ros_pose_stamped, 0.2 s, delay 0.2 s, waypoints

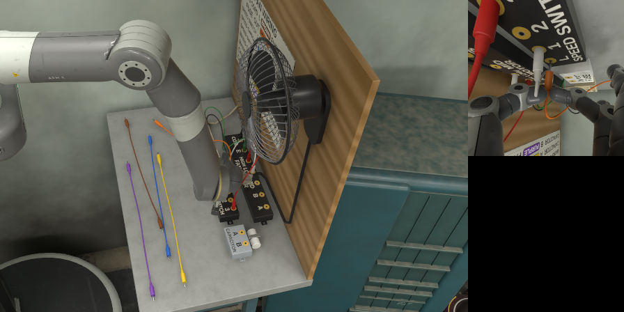R 659 -48 66, 44 60 -67, -81 59 0, 3, tips 0 -11 160, 30 94 177, 0 15 160, -30 93 176. Base. Camera 222 -960 1211, 30 61 -73, 93 -37 7
pose: {position: {x: 0.6592, y: -0.0477, z: 0.0664}, orientation: {x: -0.413, y: 0.815, z: 0.183, w: 0.364}}
gripper: {position: 0.0026}
thumb: {thumb_x: 0.0000, thumb_y: -0.0111, thumb_z: 0.1596}
index: {index_x: 0.0303, index_y: 0.0937, index_z: 0.1770}
middle: {middle_x: 0.0000, middle_y: 0.0149, middle_z: 0.1603}
ring: {ring_x: -0.0303, ring_y: 0.0931, ring_z: 0.1763}
base: {forward: 0.0000, left: 0.0000, turn_left: 0.000}

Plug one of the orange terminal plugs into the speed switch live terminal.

pose: {position: {x: 0.6559, y: -0.0506, z: 0.0604}, orientation: {x: -0.417, y: 0.824, z: 0.173, w: 0.341}}
gripper: {position: 0.0000}
thumb: {thumb_x: 0.0000, thumb_y: -0.0022, thumb_z: 0.1537}
index: {index_x: 0.0303, index_y: 0.0934, index_z: 0.1773}
middle: {middle_x: 0.0000, middle_y: 0.0023, middle_z: 0.1534}
ring: {ring_x: -0.0303, ring_y: 0.0934, ring_z: 0.1761}
